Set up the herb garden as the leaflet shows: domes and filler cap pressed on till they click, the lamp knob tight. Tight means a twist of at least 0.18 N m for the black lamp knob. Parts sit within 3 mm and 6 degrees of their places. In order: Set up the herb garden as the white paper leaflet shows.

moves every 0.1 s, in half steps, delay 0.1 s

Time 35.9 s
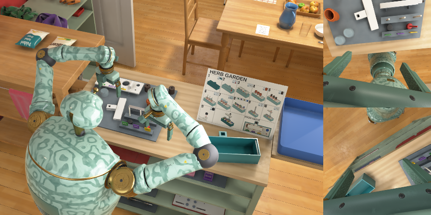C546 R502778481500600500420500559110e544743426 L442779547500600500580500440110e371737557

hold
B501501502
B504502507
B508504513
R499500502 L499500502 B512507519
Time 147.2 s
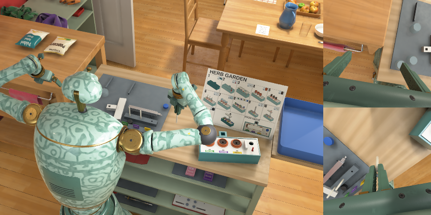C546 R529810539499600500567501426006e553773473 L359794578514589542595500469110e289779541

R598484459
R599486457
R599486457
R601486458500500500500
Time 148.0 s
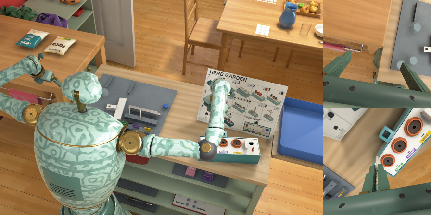C546 R572803521498600500567501426006e552779459 L359794578514589542595500469110e289779541

R601500458499500497500
R600508460
R584516466
R554524479
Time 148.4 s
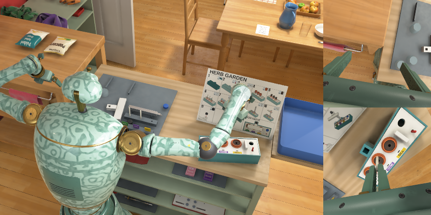C546 R593804512498600500567501426006e552777461 L359794578514589542595500469110e289779541

R527524488
R514516493
R509508495
R503504497
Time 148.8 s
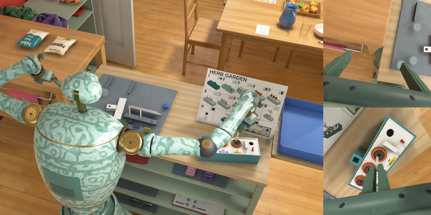C546 R601808509499600499567500426006e553778462 L359794578514589542595500469110e289779542

R501502498
R501500498
hold
hold
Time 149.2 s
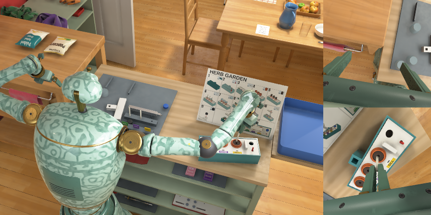C546 R601809509499600499567500426006e553778462 L359794578514589542595500469110e289779542

hold
R499502497
R500504496
R500508496
R499512497
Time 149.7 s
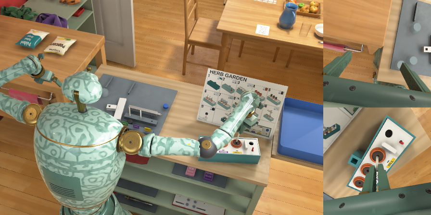C546 R601809508499600499567500426006e553778462 L359794578514589542595500469110e289779542

R499510497
R500508500
R500506500
R500506500
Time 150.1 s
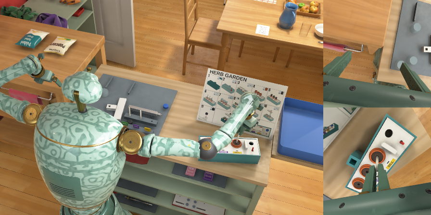C546 R601812508499600499567500426006e553779461 L359794578514589542595500469110e289779542

hold
R499500497
hold
hold
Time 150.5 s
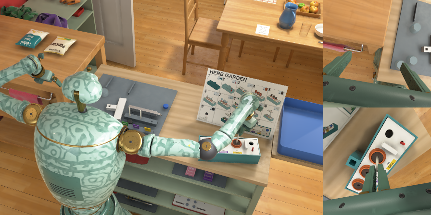C546 R601812508499600499567500426006e553780460 L359794578514589542595500469110e289779542

R500522500
R500544500
R501548498
R501540498
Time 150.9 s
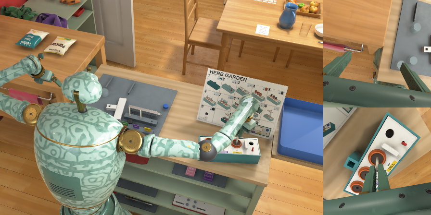C546 R601817508499600499567499426006e552781459 L359794578514589542595500469110e289779542

R498522499
hold
hold
hold
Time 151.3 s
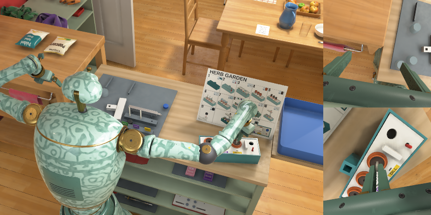C546 R601823508499600499567500426006e552783458 L359794578514589542595500469110e289779542

R501512498
R501524498498500499500
R500528500
R500524500
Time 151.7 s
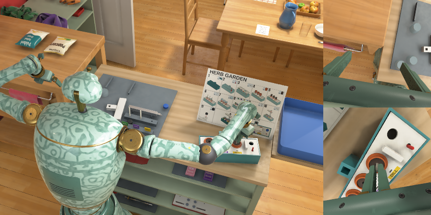C546 R601826508500600498567499426006e552784458 L359794578514589542595500469110e289779542

R501514498
hold
hold
hold
R498498499500500500516
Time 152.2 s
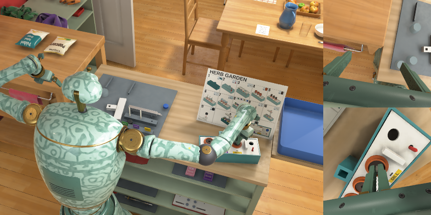C546 R601829508500600498567499426006e552784457 L359794578514589542595500469110e289779542

hold
hold
R500500500
R497484501
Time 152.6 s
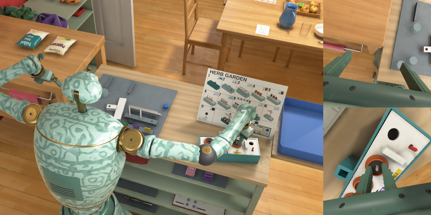C546 R601829508500600498567499426022e552784457 L359794578514589542595500469110e289779542

R492456503
R471446511
R436458525
R410476533500500500500
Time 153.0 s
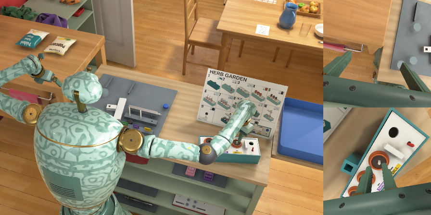C546 R599822509500600498568499426022e552783457 L359794578514589542595500469110e289779542

R401490538
R401498538
R401500538
R401500538
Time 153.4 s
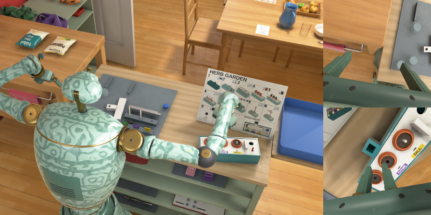C546 R579819517501600499568499426022e552785454 L359794578514590542595500469110e289779542

R398500539
R398500539
R398500539
R400500540e507476536
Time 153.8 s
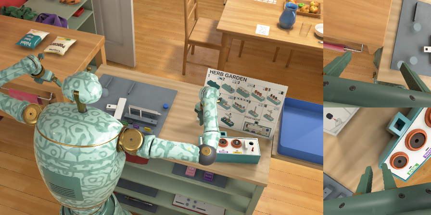C546 R557818526501600499567499426022e552783457 L359794578514590542595500469110e289779542

R400500540e504468544 Le498498495
R398500539
R398500539
R400500540
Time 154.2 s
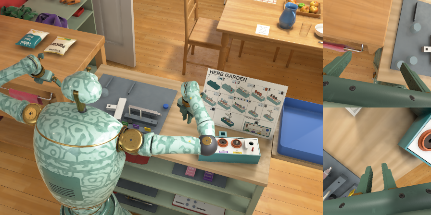C546 R536818535501600500568499426022e553777467 L359794578514589542595500469110e289779541

R400500540500500500500e492468575
R398500541e488468583
R398500539e482472586
R400500540
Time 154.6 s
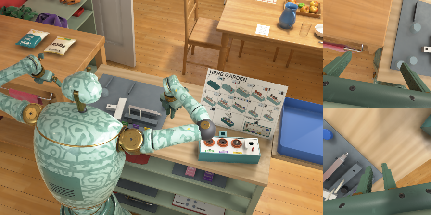C546 R515818544501600500568499426022e552771483 L359794578514589542595500469110e289779541

R400500540
R398504539
R400508540
R414516533
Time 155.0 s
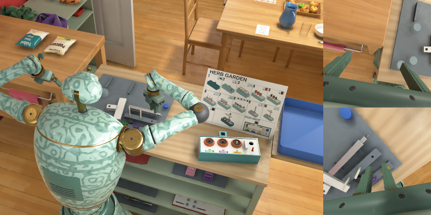C546 R494818553501600500568499426022e545766503 L359794578514589542595500469110e289779542

R438524524
R463522514
R482514505
hold
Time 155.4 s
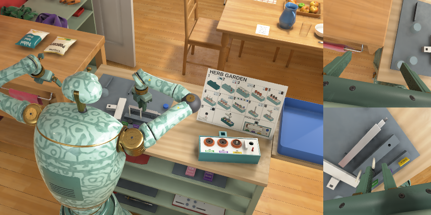C546 R480823558501600500568499426022e538768517 L359794578514590542595500469110e289780542

R498500499502500501500
hold
hold
R495504502
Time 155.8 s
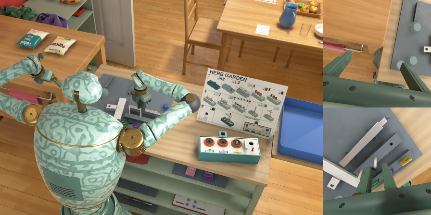C546 R479823559500600500567500426022e538768517 L359794578514589542595500469110e289780542

R489510504
R492520503
R497524501
R500518500
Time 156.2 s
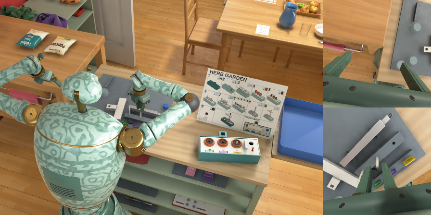C546 R478826559500600500568500426022e537769519 L359794578514589542595500469110e289780542

R500508500
R500502500
hold
R501500498
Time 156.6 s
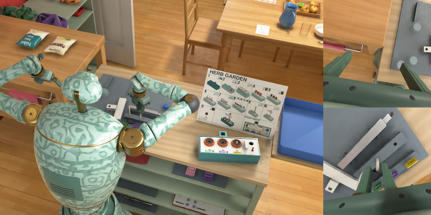C546 R478828560500600500568500426022e538771519 L359794578514589542595500469110e289780542

hold
hold
R500500500500500500478
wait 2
R499498497
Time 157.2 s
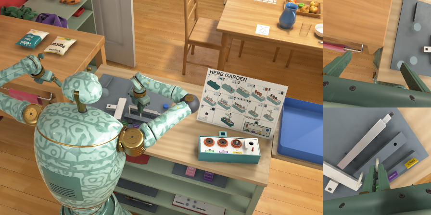C546 R478829560500600500568500426006e538771519 L359794578514589542595500469110e289780542

hold
Re501516503
Re504540506
Re503552508
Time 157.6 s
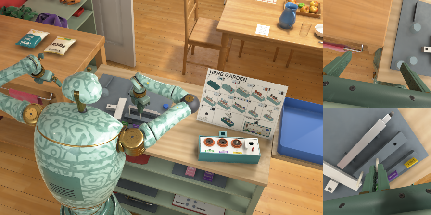C546 R478828559500600500568500426006e538772519 L359794578514589542595500469110e289779542

Re500552509
R500490500e496538509
R498462499e497506505
R510440493e503474493
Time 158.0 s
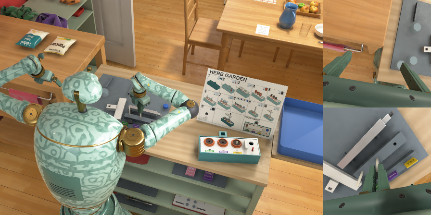C546 R478828560500600500567500426006e538782521 L359794578514589542595500469110e289780542

R539438478e521460464
R569446466
R588464457
R596476454
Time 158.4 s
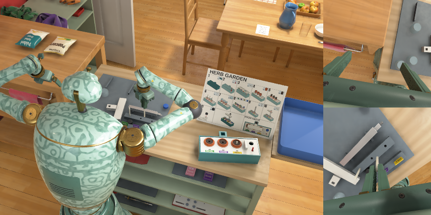C546 R486815556500600501567500426006e542776513 L359794578514589542595500469110e289779541

R597484452
R597486452
R596486454498500499500
R598484455
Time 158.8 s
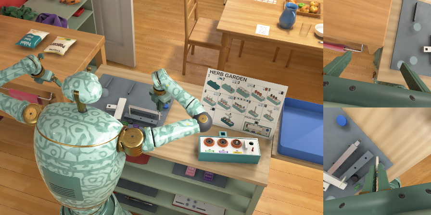C546 R506811546500600501567501426006e551775492 L359794578514589542595500469110e289779541

R599486453
R597486452
R599486453500500500500
R598486455
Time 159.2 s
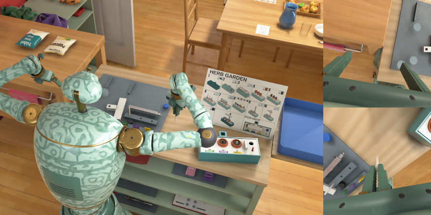C546 R527808536500600500567500426006e553777472 L359794578514589542595500469110e289779541

R598486455
R598484455
R596486454
R587488459
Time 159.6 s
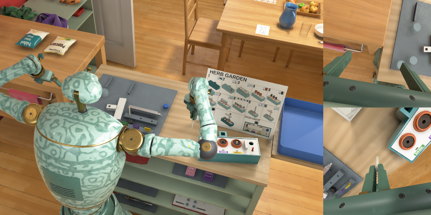C546 R548805526499600500568501426006e553780460 L359794578514589542595500469110e289779541

R559494472
R530498487501500498500
R517500492
R517500492
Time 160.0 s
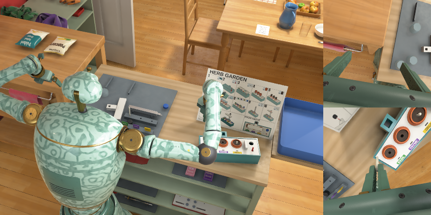C546 R561803519499600500567501426006e552782456 L359794578514589542595500469110e289779541

R517500492
R517500492
R517500492
R515500491
